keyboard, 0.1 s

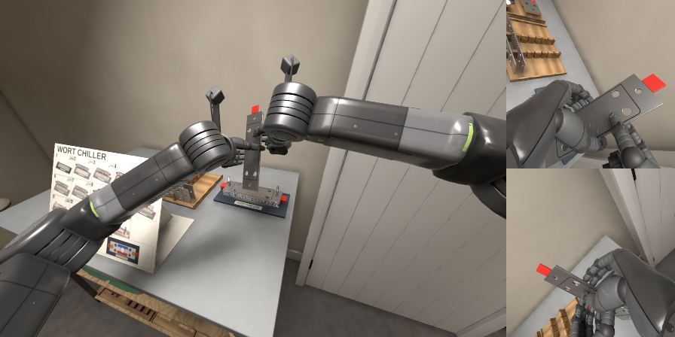R 20 173 458, -61 39 69, 78 41 46, 13, tips 15 33 124, 23 61 125, 6 62 125, -10 41 62, -21 40 56. L -6 213 455, 74 34 58, 67 -35 -66, 65, tips 15 -7 125, 21 -87 126, 4 -87 125, -13 -88 122, -27 -84 109. Base. Head 1 18. Camera 476, 0 53 85, 100 0 0

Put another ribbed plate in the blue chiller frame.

R> d3 r1 s3 x1 index 1 1 0 ring 0 0 1 L> x15
